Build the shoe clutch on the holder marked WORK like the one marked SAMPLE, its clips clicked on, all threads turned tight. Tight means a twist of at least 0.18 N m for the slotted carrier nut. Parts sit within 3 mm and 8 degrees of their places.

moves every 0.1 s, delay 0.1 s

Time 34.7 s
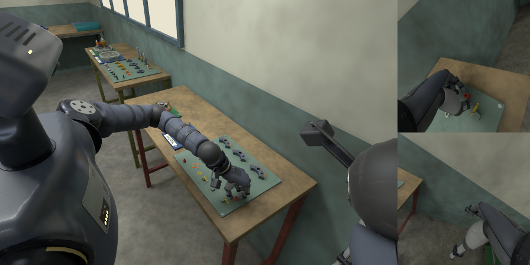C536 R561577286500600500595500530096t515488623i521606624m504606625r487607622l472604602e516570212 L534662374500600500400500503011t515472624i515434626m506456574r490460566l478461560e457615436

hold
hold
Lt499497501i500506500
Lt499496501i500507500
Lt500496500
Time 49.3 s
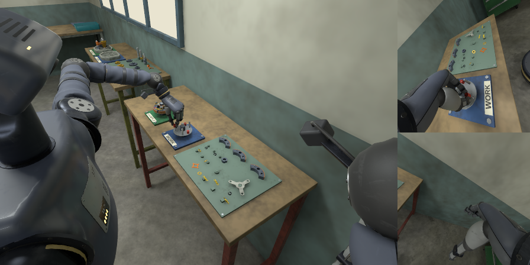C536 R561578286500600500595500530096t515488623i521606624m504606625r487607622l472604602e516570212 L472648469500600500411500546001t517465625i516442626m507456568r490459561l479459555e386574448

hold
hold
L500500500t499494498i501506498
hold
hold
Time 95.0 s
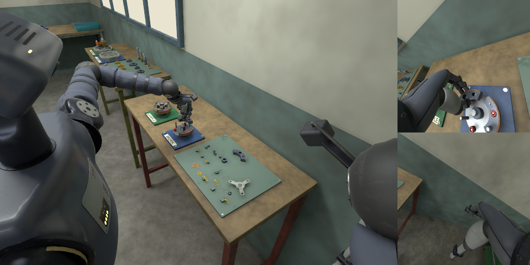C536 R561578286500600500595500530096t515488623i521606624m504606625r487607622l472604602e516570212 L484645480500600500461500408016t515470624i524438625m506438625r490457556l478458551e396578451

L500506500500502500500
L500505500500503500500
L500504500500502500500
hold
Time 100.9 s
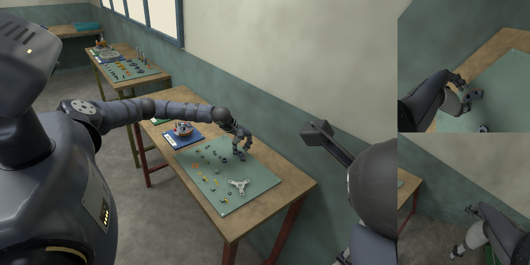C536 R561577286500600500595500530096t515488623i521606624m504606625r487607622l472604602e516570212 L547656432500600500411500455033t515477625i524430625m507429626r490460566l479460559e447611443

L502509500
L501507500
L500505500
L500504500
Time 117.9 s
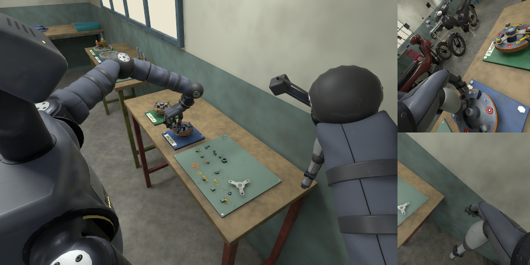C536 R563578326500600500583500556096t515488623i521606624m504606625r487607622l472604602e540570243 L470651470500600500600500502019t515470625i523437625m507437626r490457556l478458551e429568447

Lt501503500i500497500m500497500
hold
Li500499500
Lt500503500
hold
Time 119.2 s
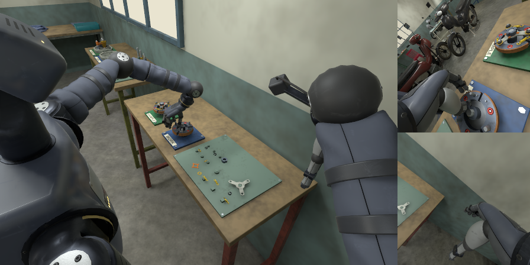C536 R563578326500600500583500556096t515488623i521606624m504606625r487607622l472604602e540570243 L470649470500600500600500502025t515474625i523434625m507434626r490457556l478458551e429567447

L500478500t501500500r500501502l500501501
L499479499t500498499r500502504
L499487500t500497499r500503505l501502505
Lr500501506l500501504
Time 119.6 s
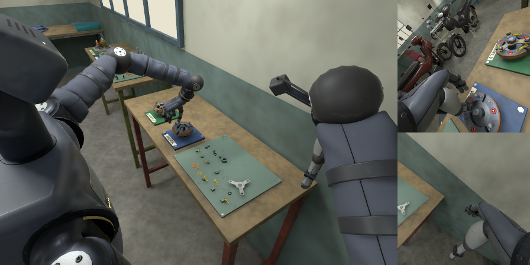C536 R563578326500600500583500556096t515488623i521606624m504606625r487607622l472604602e540570243 L470640470500600501600500502025t515474625i523434625m507434626r490459558l478459552e427563446

Ll500501503
Lt500499500r500500504l500500502
Lr500500501
Lt499503501i500494501m499504497l501500502
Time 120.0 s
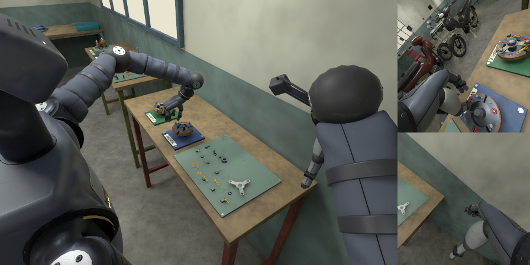C536 R563578326500600500583500556096t515488623i521606624m504606625r487607622l472604602e540570243 L470640470500600500600500502024t515473624i523434625m507434626r490460564l478460557e427563446

Lt499516503i498481503m498516485r500501500
Lt500529501i495468501m499524466r500500501l500500502
Lt501534498i494467497m500518456r500500502
Lt501526496i494478495m501508468
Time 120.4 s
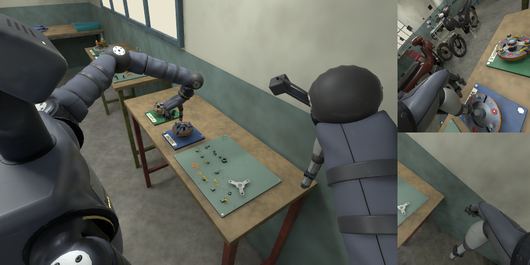C536 R563578326500600500583500556096t515488623i521606624m504606625r487607622l472604602e540570243 L470640470500600500600500502045t515492627i520409628m505455602r490460565l478461558e427563446

Lt500514497l501500501
Li498495498m501500495
Lm500499496
Lm500499496
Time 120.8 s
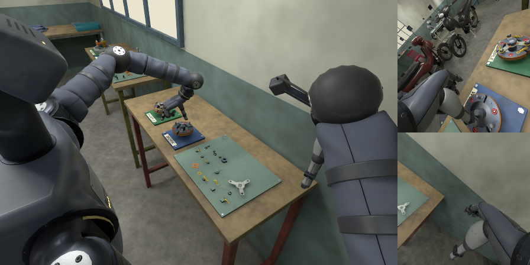C536 R563578326500600500583500556096t515488623i521606624m504606625r487607622l472604602e540571243 L470640470500600500600500502070t515512623i516397625m506457577r490460566l479461560e427563446

L501499498500502500500t500496501i499505500
L505495490500506500500t500489502i499512501
L511492481500512500500t500488501i500511500
L517494471500521500500t500488499
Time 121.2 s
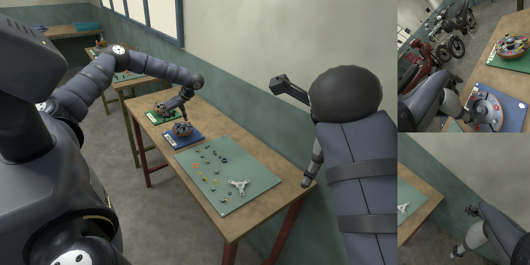C536 R563578326500600499583500556096t515488623i521606624m504606625r487607622l472604602e540570243 L473638466500600500600500493055t515503625i515409626m506457574r490460566l479461560e428561446

L521499465500529500500t500490494i500507490e510488493
L521502464500533500500t500489488i501512482e512488492
L520503465499534500500t501488484i501511484e512490492
L519504466499535500500t501490487i501509490
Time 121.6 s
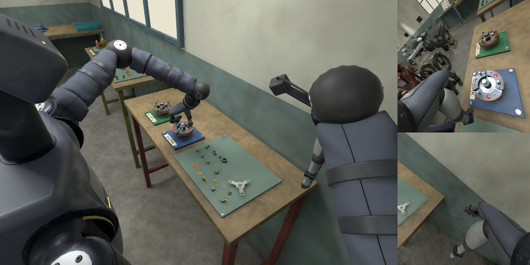C536 R563578326500600500583500556096t515488623i521606624m504606625r487607622l472604602e540570243 L482639451500600500585500448034t516488614i516422610m506457574r490460566l479461560e433556442

L519504468500535500500t501487492i501510497
L518505469500535500500i502511499e508501497
L518506469500535500500t501488499i501511500e506505499
L518506470500534500500i501505500
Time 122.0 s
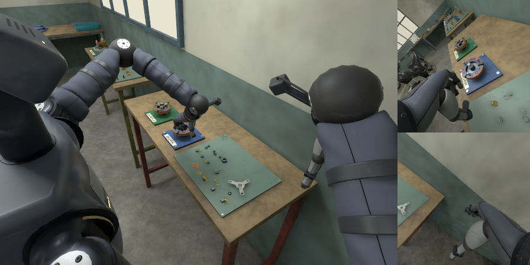C536 R563578326500600500583500556096t515488623i521606624m504606625r487607622l472604602e540570243 L489641439500600500552500415017t517477606i517432607m506457574r490460566l479461560e436555441

L517506470499534500500i500504500e505507500
L517506470499535499500t500497500i500502500e502508502
L518506470500535499500t499505499i500504499e505505499
L518506469500534500500t500501500i500501500e508501496
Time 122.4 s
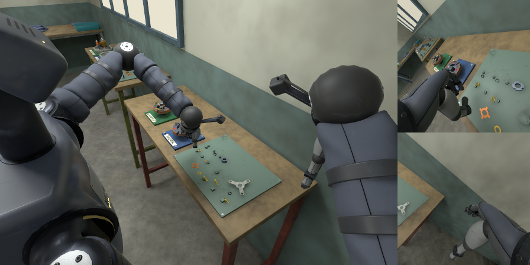C536 R563578326500600500583500556096t515488623i521606624m504606625r487607622l472604602e540570243 L498644424500600500495500400008t517470606i518437608m506457574r490460566l479461560e440558440

L519506468500534500500t500501499i500502499e508500496
L519506467500534499500t501495498i501504498m500500498r500500498l500500498e508499495
L520507466499535499500t500499500i500501500m500499500r500501500l500501500
L521508464499534500500t500497499i500503499m500500499r500500499l500500499
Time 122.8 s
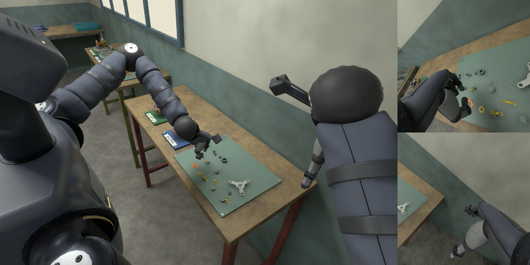C536 R563578326500600500583500556096t515488623i521606624m504606625r487607622l472604602e540570243 L507647409500600500446500416005t517469605i518440606m506457573r490460565l479461559e443558438

L521510464500532500500t500500501i499498501m500500502r500500501l500500501
L518518470500524499500t500499501e516511493
L513525478499515499500e517514492
L506526488499507500500t500500501i500499501
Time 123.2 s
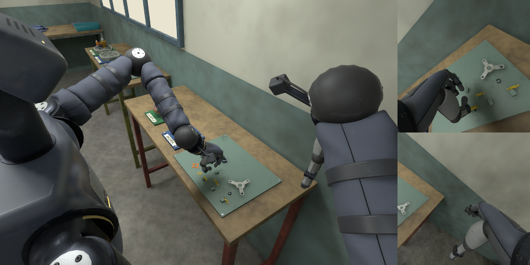C536 R563578326500600500583500556096t515488623i521606624m504606625r487607622l472604602e540570243 L514654396500600500419500442006t517468606i518438607m506457574r490460566l479461559e451563434

L502522497
L500513500
L500505501
hold
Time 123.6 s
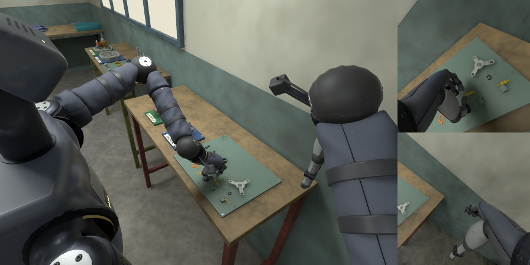C536 R563578326500600500583500556096t515488623i521606624m504606625r487607622l472604602e540570243 L515661395500600500418500443006t517468606i518438608m506457574r490460566l479461559e453568434

hold
hold
hold
hold
L503505500
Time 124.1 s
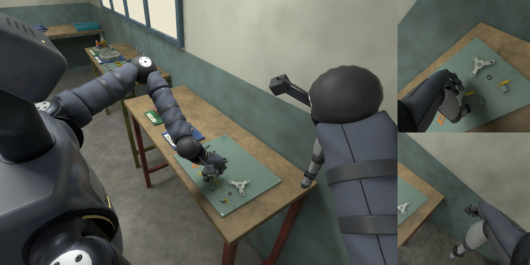C536 R563578326500600500583500556096t515488623i521606624m504606625r487607622l472604602e540570243 L515661395500600500418500443006t517468606i518438608m506457574r490460566l479461559e453568434

L506510499500501500500
L505511499
L504510500e502512500
L501509499e499514503
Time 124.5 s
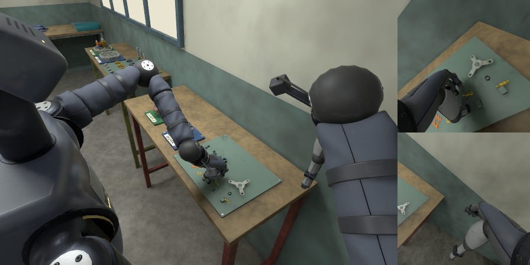C536 R563578326500600500583500556096t515488623i521606624m504606625r487607622l472604602e540570243 L517665395500600500417499444006t517468606i518438608m506457574r490460566l479461559e454572433

L500507500e498513503
L500506501e500510500
L500505500
hold
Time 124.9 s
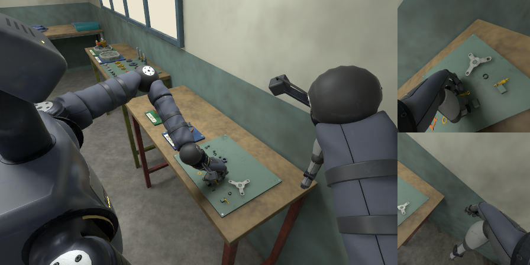C536 R563578326500600500583500556096t515488623i521606624m504606625r487607622l472604602e540570243 L517668395500600500417500444006t517468606i518438608m506457574r490460566l479461559e454576434

Lt500496500i500504500
Lt500495500i500505500
hold
Li500505500
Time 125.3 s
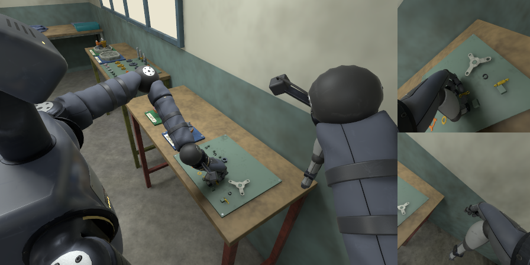C536 R563578326500600500583500556096t515488623i521606624m504606625r487607622l472604602e540570243 L517668395500600500417500444000t517464606i518442608m506457574r490460566l479461559e454576434

Li500505500
Lt500499500
Lt500502499i500501499
Lt501499498i501502498m500500497r500500498l500500498
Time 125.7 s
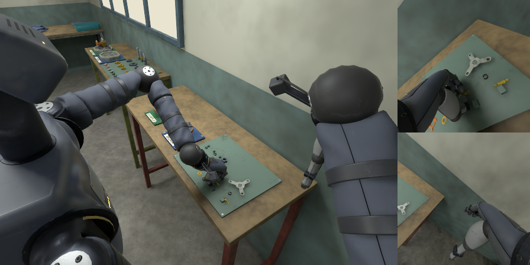C536 R563578326500600500583500556096t515488623i521606624m504606625r487607622l472604602e540571243 L517668395500600500417500444000t517464607i519444608m506457574r490460566l479461559e454576434

Lr500500497
L500499500t501496498i501503499m500500497l501500497
L500496500t500497499m500500497r500500497
L500493500m500500497r500500497l501499498
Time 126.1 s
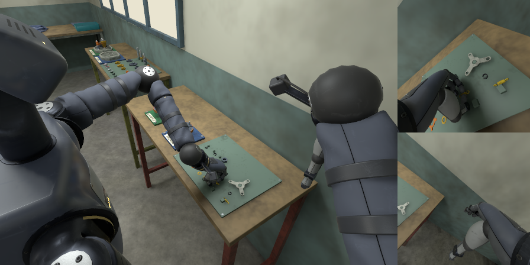C536 R563578326500600500583500556096t515488623i521606624m504606625r487607622l472604602e540571243 L517668395500600500417500444000t518464605i519445607m506457571r490460563l479461557e454576434

L500491500t500497499i500503499m500500497l500500498
L500491500m500500497r500500497l500500498
L500491501m500500497l500500498
L500493501m500500497r500499498l500499498
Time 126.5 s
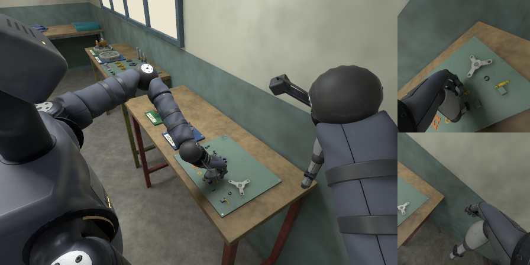C536 R563578326500600500583500556096t515488623i521606624m504606625r487607622l472604602e540571243 L517664395500600500417500444000t518464606i519445607m506457567r490460560l479460554e453574435

L500496500
Lm500499498r500499499l500499499
hold
Lr499499499
hold
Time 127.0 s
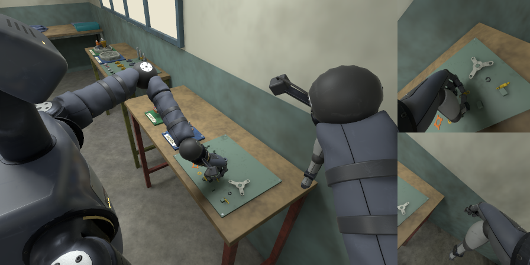C536 R563578326500600500583500556096t515488623i521606624m504606625r487607622l472604602e540571243 L517662395500600500417500444000t518464606i519445607m506456564r490458558l478459553e453573435

hold
L498491496500499500500
L496484492500497500500
L493488484501496500500e508493493
L490498478501496500500e513499490
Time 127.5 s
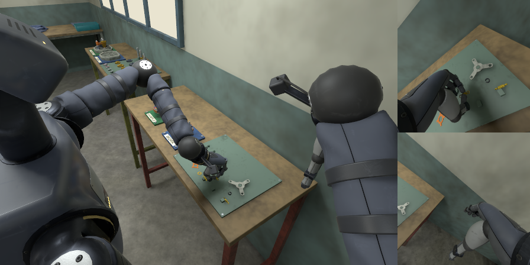C536 R563578326500600500583500556096t515488623i521606624m504606625r487607622l472604602e540570243 L516658391500600500419500441000t518464606i519445608m506456564r490458558l478459553e454570434

L493508483500497500500e511506492
L497513491e508509494
L498510497
L499504500
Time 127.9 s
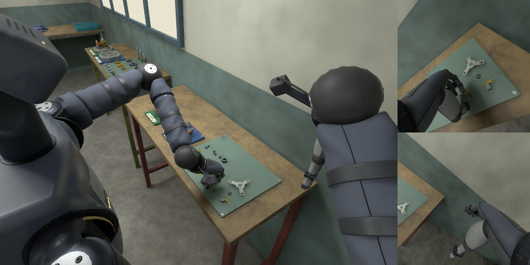C536 R563578326500600500583500556096t515488623i521606624m504606625r487607622l472604602e540570243 L514662386500600500421500439000t518464606i519445608m506456564r490458558l478459553e458573431

L499501500
hold
L500500500
hold
hold
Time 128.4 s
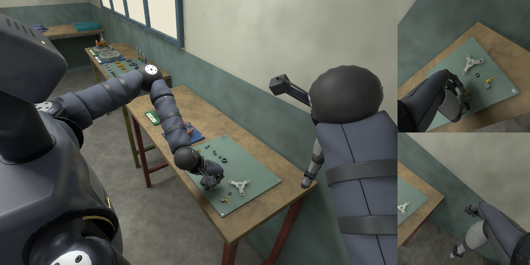C536 R563578326500600500583500556096t515488623i521606624m504606625r487607622l472604602e540570243 L513662386500600500421500439000t518464606i519445608m506456564r490458558l478459553e458574431

hold
L500503500
L501505500
L501506500
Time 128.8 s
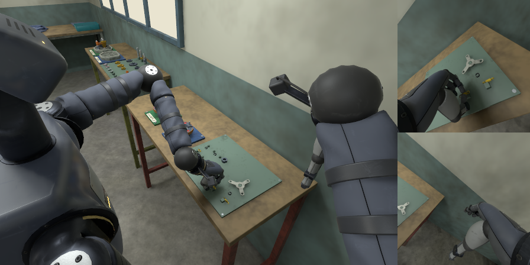C536 R563578326500600500583500556096t515488623i521606624m504606625r487607622l472604602e540570243 L514663386500600500421500439000t518464606i519445608m506456564r490458558l478459553e458574431

L500505500
L499503500
L500502500
Lt500497500i500504498r500499499
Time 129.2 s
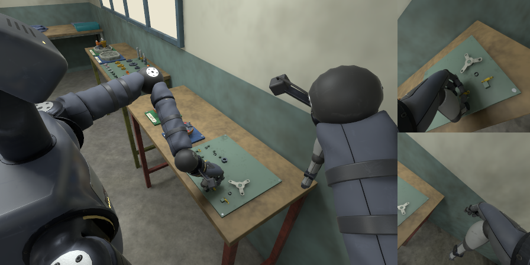C536 R563578326500600500583500556096t515488623i521606624m504606625r487607622l472604602e540570243 L514665386500600500421500439000t518464606i519445608m506456564r490458558l478459553e458575430

hold
hold
Lt500498499i500502499
Lt500500499i500500499r500501500
Lt500502499i500498500
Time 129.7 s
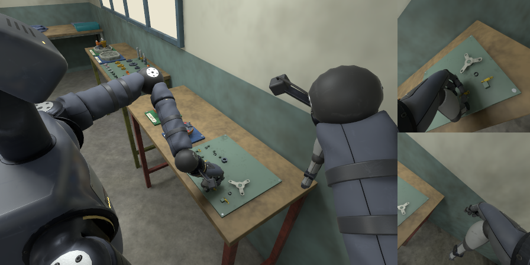C536 R563578326500600500583500556096t515488623i521606624m504606625r487607622l472604602e540570243 L514665386500600500421500439000t518464607i519445608m506456564r490458557l478459552e458576430

Lt500503500i499497500
Lt500504500i499496500
Lt500504500i499494500m500500503r500500502l500500502
Lt500502500m500500506r500500504l500500503
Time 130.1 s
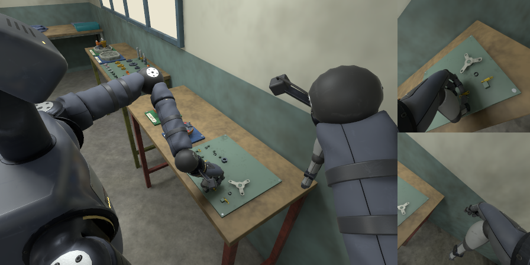C536 R563578326500600500583500556096t515488623i521606624m504606625r487607622l472604602e540570243 L514665386500600500421500439003t517467606i518442608m506456564r490459557l478459552e458576430

Lm500501507r500501503
L499499500m500500506r500500502l500500503
L499497500m500500502r500500502l501502503
L500491499500501500500t499508501i499493500m500500502r500500502l501502503
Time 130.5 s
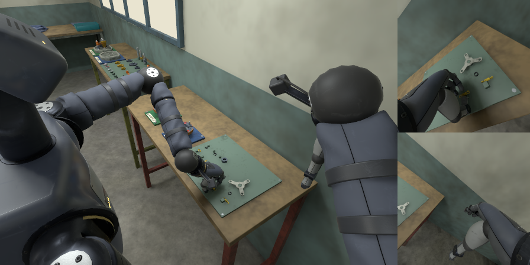C536 R563578326500600500583500556096t515488623i521606624m504606625r487607622l472604602e540570243 L514665386500600500421500439006t517468606i518437608m506457572r490459561l478459556e458575431

L501483498500503500500m500500502r500500502l501501503
L504482491500505500500i499494500r500500502
L509486480500507500500t500502500r500500502l500500501e510489489
L512493472500508500500i500499500m500500501r500500502
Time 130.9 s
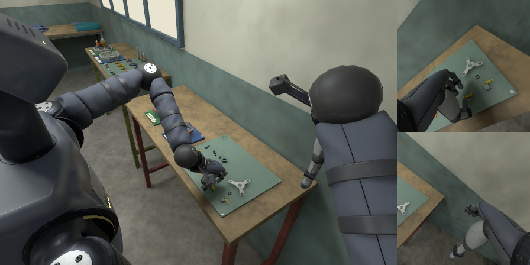C536 R562578326500600500583500556096t515488623i521606624m504606625r487607622l472604602e540570243 L515658383500600500418500443017t516476607i517431608m506456574r490459564l479461559e459571429

L513500471500508500500e514512487
L510507476500506500500r500501501e510521492
L506511485e508522493
L503509493e503519498
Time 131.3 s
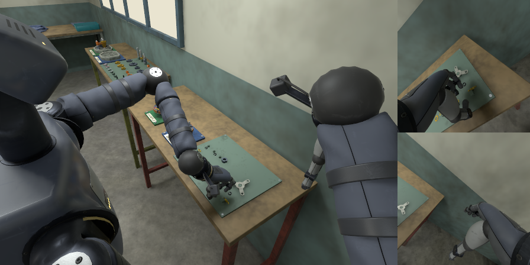C536 R563578326500600500583500556096t515488623i521606624m504606625r487607622l472604602e540570243 L520659372500600500412500452018t517476607i517430608m506457574r490460566l478461559e464577425

L500506497e499517501
L500503499e498511502
hold
L500500501
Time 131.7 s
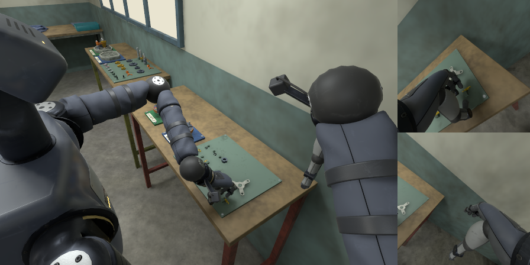C536 R563578326500600500583500556096t515488623i521606624m504606625r487607622l472604602e540570243 L521662371500600500412500452018t517476607i517430608m506457574r490460566l478461559e464582425

hold
hold
hold
L500504500
L500508500
